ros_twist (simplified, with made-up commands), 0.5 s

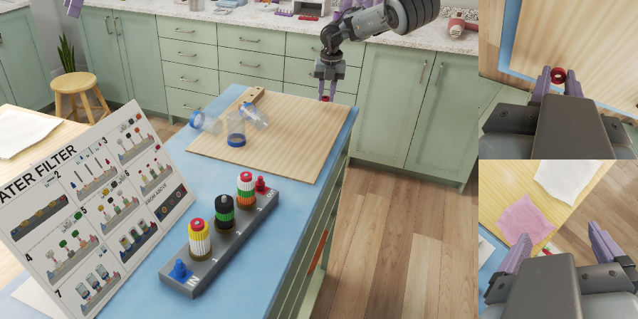R 429 -383 353, 46 -14 -88, -29 -96 1, 94. L -164 83 49, 0 -1 -100, 62 -79 0, 26. Base. Camera 839 780 638, -54 -61 -58, -74 67 -1

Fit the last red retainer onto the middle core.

right_twist: {linear: {x: 0.000, y: 0.000, z: 0.000}, angular: {x: 0.00, y: 0.00, z: 0.00}}
right_gripper: {position: 0.094}
left_twist: {linear: {x: 0.224, y: 0.080, z: 0.046}, angular: {x: 0.00, y: 0.00, z: -0.30}}
left_gripper: {position: 0.017}
cmd_vel: {linear: {x: 0.000, y: 0.000}, angular: {z: 0.000}}
